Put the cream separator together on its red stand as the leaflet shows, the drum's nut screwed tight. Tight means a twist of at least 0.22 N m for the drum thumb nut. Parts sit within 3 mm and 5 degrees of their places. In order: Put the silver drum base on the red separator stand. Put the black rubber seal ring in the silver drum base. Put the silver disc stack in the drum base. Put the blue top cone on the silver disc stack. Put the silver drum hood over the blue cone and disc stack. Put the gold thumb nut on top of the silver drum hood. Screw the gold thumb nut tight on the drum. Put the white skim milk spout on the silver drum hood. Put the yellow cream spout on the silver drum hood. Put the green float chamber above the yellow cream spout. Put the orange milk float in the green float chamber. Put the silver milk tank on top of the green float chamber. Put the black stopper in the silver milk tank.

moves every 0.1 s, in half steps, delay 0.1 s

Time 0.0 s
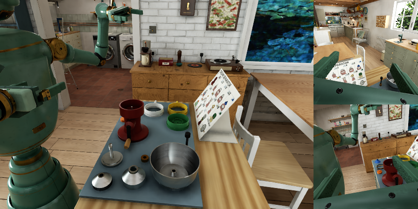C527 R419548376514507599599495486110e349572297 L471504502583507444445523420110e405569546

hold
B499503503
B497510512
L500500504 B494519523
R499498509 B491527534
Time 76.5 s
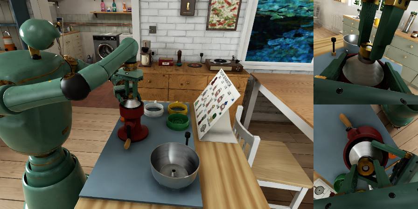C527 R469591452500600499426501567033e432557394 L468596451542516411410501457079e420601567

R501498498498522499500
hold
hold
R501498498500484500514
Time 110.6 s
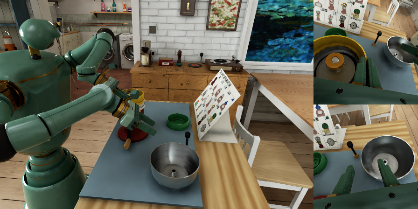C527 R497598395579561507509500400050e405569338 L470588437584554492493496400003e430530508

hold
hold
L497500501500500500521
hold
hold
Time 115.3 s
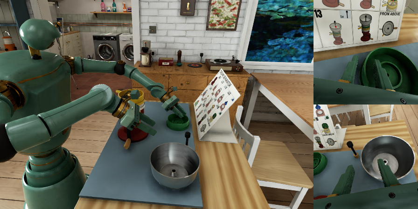C527 R497598395579561507509500400050e405569338 L539635484571553455447500415032e440581542

L498498499500500500468
hold
hold
hold
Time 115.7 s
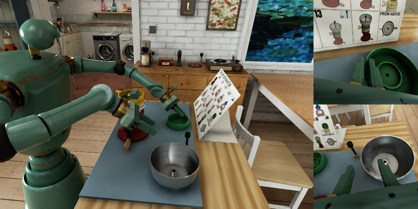C527 R497598395579561507509500400050e405569338 L539635484571553455447500415004e440581542

hold
hold
L499480502
L499460502
L496440500
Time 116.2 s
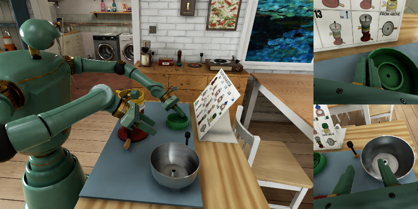C527 R497598395579561507509500400050e405569338 L539632484571553455447500415004e440579543

L495426497
L492412498
L488402497500500500500e492434516
L483396494
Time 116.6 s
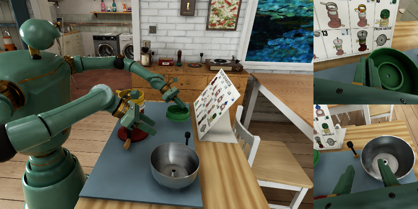C527 R497598395579561507509500400050e405569338 L538616484572553455447500415004e439567546

L476394493
L470396488500498500500
L460402485
L448406482
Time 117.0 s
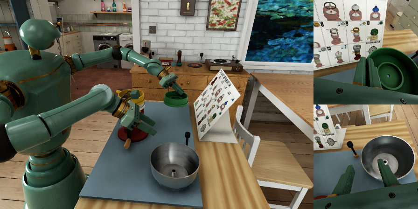C527 R497598395579561507509500400050e405569338 L533593482572553456448500415004e435553550

L438414479
L427428474
L416442469
L409458468e469454516
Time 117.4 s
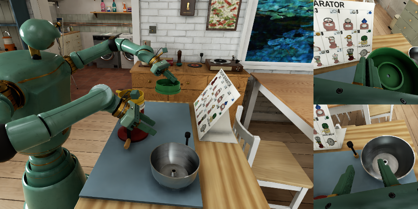C527 R497598395579561507509500400050e405569338 L519577477572553456448500415004e429542555

L403470467
L400478464502500501500
L402484466
L408490467
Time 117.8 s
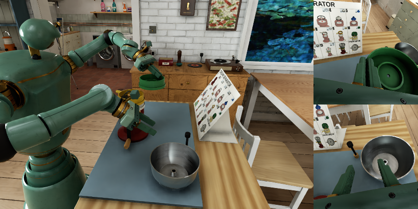C527 R497598395579561507509500400050e405569338 L498570470573553456448501415004e423535557

L417498470e486476496
L431508474e491480492
L445516478e498490492
L468524487e504500493
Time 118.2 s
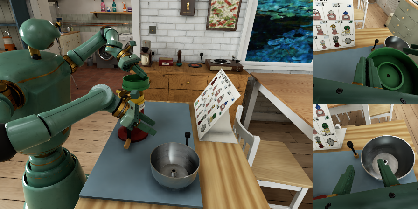C527 R497598395579561507509500400050e405569338 L482571464572553456448501415004e421531556

L487524494
L494516499
hold
hold
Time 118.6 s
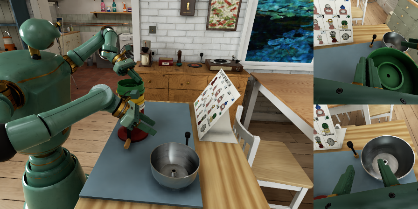C527 R497598395579561507509500400050e405569338 L479575463572554456448501415004e422532556

hold
L498506499501500498500
L498514499
L498518499503500499500
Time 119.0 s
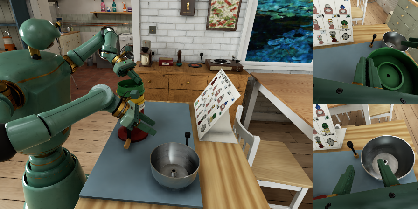C527 R497598395579561507509500400050e405569338 L478577463573553457448502415004e422532555

L497518501
L497518501
L499512502
L500506500
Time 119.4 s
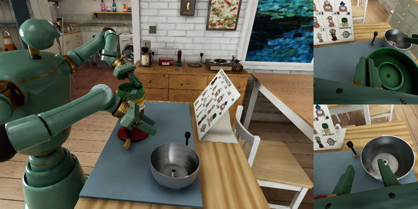C527 R497598395579561507509500400050e405569338 L478580463573554457448503415004e424534555

hold
hold
hold
L500498500
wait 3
L497500501500500500518
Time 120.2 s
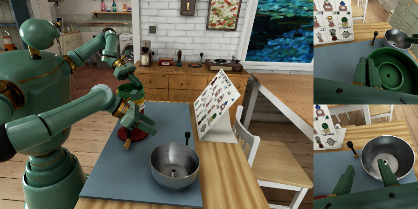C527 R497598395579561507509500400050e405569338 L479580463572554457448503415004e424534555

hold
hold
hold
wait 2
L498478499501500498518
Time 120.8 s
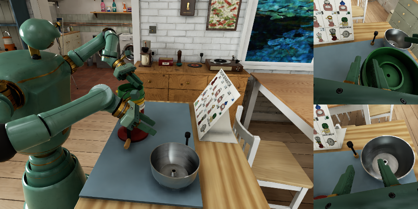C527 R497598395579561507509500400050e405569338 L478581463572554457448503415022e424534555

L498456503
L493448519500506500500
L488458539501512503500
L481500561502516504500e460522569
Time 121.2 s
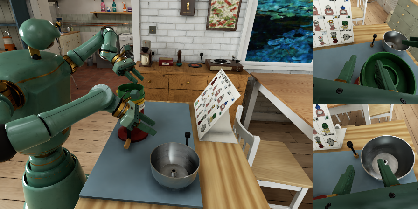C527 R497598395579561507509500400050e405569338 L478572465571554455445503416040e418532561

L477544573502518504500e459546583
L466572571502520504500e460564581
L453580561502520504500e459568571
L437580541502518504500e461562560
